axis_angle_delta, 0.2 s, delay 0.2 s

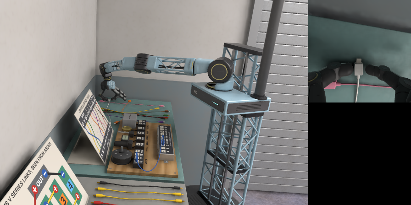R 471 -836 827, -15 -10 -98, -94 31 12, 24, tips 0 -25 158, 30 125 157, 0 22 160, -30 124 157. Base. Camera 1106 1367 1612, -40 -86 -32, -91 40 8

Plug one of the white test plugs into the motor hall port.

position: 0.0 0.0 -0.1; gripper: 0.0; thumb: 0.0 0.3 -0.1; index: 0.0 -0.1 0.1; middle: 0.0 -0.7 -0.2; ring: 0.0 0.0 0.0
base: 0.0 0.0 0.0
